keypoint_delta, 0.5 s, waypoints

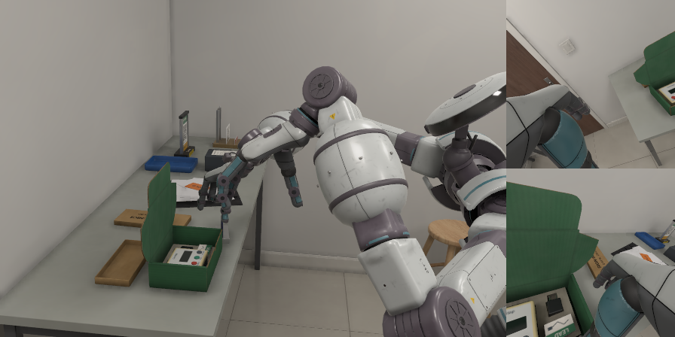R -106 619 1446, -17 97 -19, -64 4 77, 72, tips 21 -5 154, 21 121 155, 9 54 93. L 29 386 966, -1 100 0, 100 1 6, 119, tips 22 14 152, 30 -130 154, 6 -130 154. Base. Camera 764, 1 32 95, 100 -3 0

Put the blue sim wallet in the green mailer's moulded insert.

R571516589393489508489482558t500500500i500500500m500500500 L500500501499500499499500499 B500500500
